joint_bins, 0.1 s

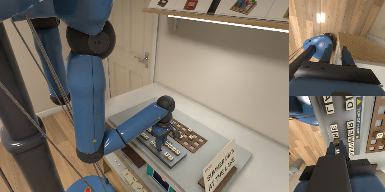R joints 10 -13 125 0 -112 -100, 340 -263 916, 0 0 -100, 100 0 0, 19. L joints 55 -7 121 0 -113 -145, 249 459 919, 0 0 -100, 100 0 0, 34. Torso joints 752. Base. Camera -104 -613 1502, 59 63 -51, 75 -66 4

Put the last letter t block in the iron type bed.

128 128 128 128 128 128 0 128 128 128 128 128 128 92 128 128 128 128
